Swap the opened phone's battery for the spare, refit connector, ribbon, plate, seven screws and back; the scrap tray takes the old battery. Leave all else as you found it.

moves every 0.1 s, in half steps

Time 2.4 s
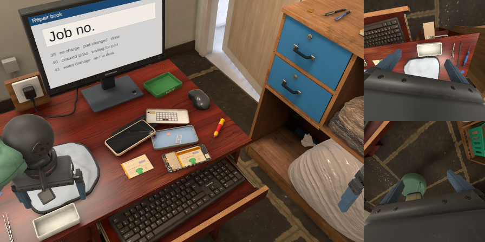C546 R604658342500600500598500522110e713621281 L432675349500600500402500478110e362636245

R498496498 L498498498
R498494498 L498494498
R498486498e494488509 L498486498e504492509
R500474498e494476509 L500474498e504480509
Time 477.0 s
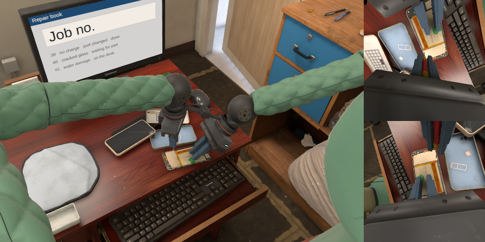C546 R514708412436574478467500594013e662611424 L499700417500600500475500403013e405606341

hold
L498502499500546500500e508500507
L498504499501590498500
L498506499501610498500e508492509
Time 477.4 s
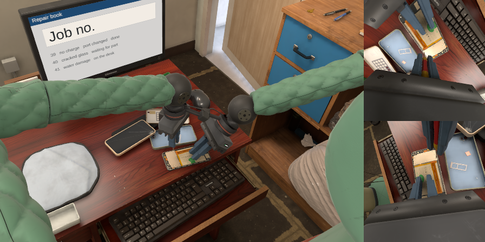C546 R514708412436574478467500594013e661610424 L499700417501600500446500416013e405605341

L500506497500614500500
L500506497502612501500
L500506497502614501500e508496507
L498506499500616500500
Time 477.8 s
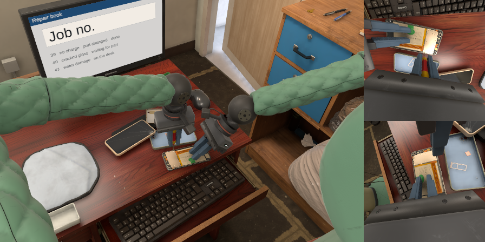C546 R514708412436574478467500594013e662612424 L499700417500600500404500471013e406602342

L498506499500616500500e509494508
L498506499500614500500
L500506497503614500500e509496508
L500504497503614500500
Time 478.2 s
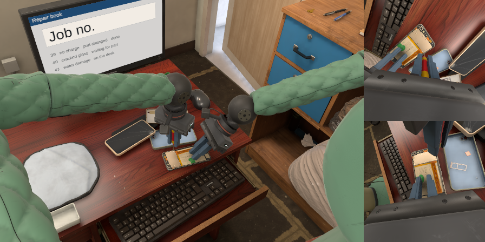C546 R514708412436574478467500594013e662611424 L499700417500600499420500560013e407599343

L498504499502612501500
L498504499500612500500e508506507
L498504499500614500500
L500504497503614500500e506496505
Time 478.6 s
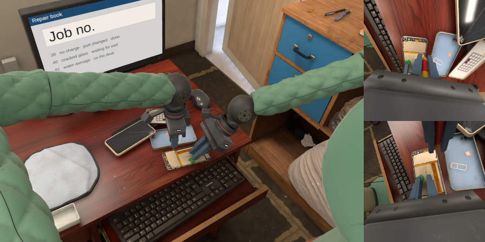C546 R514708412436574478467500594013e662611424 L499700417500600499479501598013e407598344

L500504497503614500500
L498504499502614501500
L498504499502614501500e508502507
L498504499500616500500
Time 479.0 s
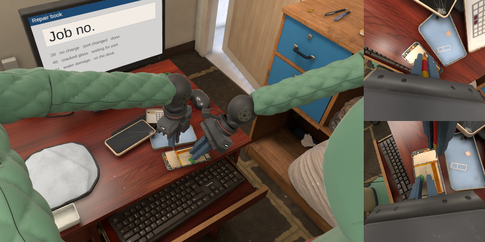C546 R514708412436574478467500594013e662611424 L499700417500600500565500576013e408596344

L498504499500614500500e509500508
L500504497502616501500
L500504497503614500500e506504505
L500504497500608500500
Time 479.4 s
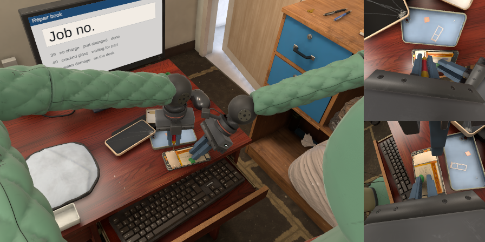C546 R514708412436574478467500594013e662611424 L499700417500600501599500513013e408594344

L498504499500572500500
L500504497500530500500
hold
hold
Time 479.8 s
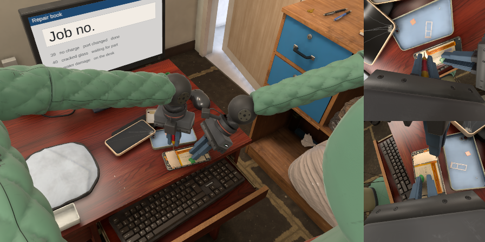C546 R514708412436574478467500594013e662611424 L499700417500600500596500472013e408594344

L500500497
L500494497502494501500
L498494499502456501500e503504503
L498494499501414498500e503508503
L500496497501390498500
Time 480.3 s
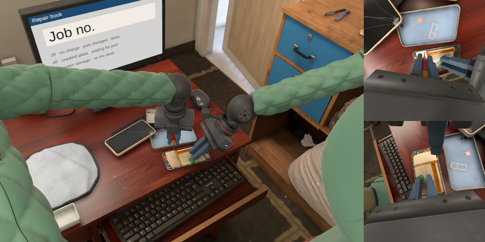C546 R514708412436574478467500594013e662611424 L499699417500600501600500492013e408594344

L500498497500388500500e503510505
L500498497500388500500
L500496497500388500500e505512504
L498498496498388499500
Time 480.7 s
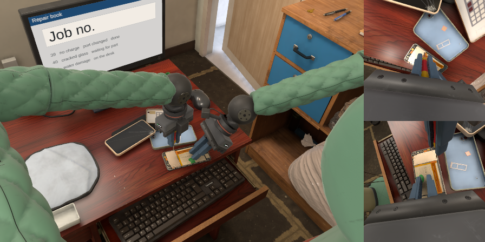C546 R514708412436574478467500594013e662611424 L499699417500600501566500575013e408595344

L498496499498388499500e503516503
L500498497500390500500
L500498497500388500500e505512504
L500498497500386500500
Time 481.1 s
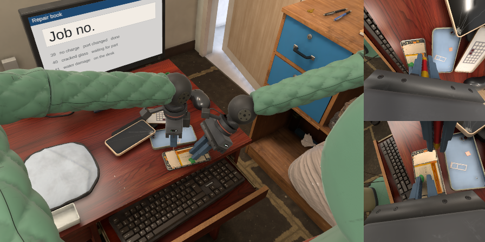C546 R514708412436574478467500594013e662611424 L499699417500600500501500600013e407597344

L498496499500388500500e502512501
L500498497500388500500
L500498497500386500500e500514500
L500498497498388499500
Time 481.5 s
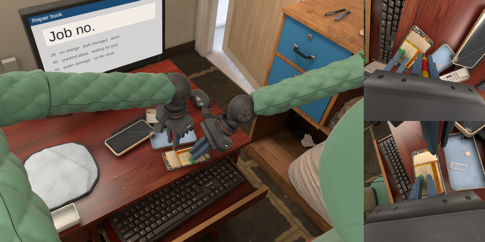C546 R514708412436574478467500594013e662612423 L499699417500600500427500568013e407598343

L500496497498388499500e503516500
Re488504505 L500498497500386500500
L500498497500388500500e503514503
L501502496500386500500
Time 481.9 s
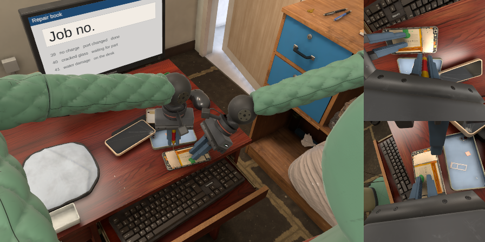C546 R514708412436574478467500594013e662612423 L499700417501600499401501483013e406600343

L500494500500386500500e503516500
L501496498500388500500
L500498497500388500500e502516501
L498502496500394500500
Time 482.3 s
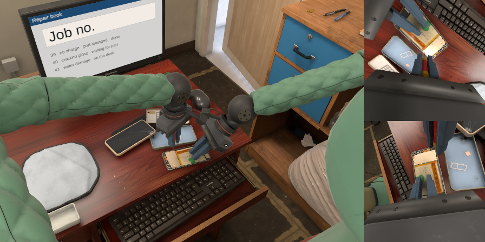C546 R514708412436574478467500594013e662611424 L499700417501600500446500416013e406602342

L500496500500428500500
hold
L500502497500496500500
hold
